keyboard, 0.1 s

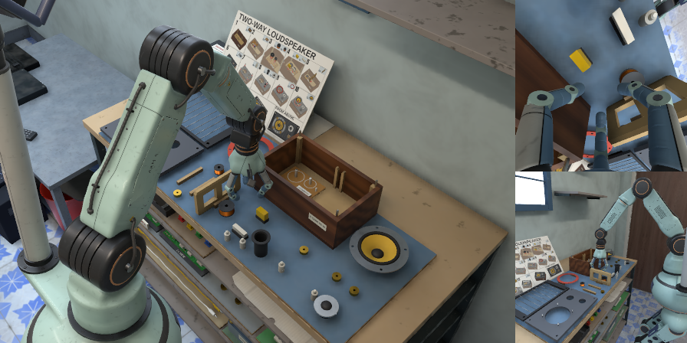R -25 1040 1004, 0 100 1, -93 0 38, 56, tips 0 -36 147, 31 18 147, -31 18 147. Base. Camera 1115, 0 70 72, 100 0 0

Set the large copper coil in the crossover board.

> a4 r12 s2 e2 x2 thumb 0 1 0 index -1 0 0 middle 2 -1 0
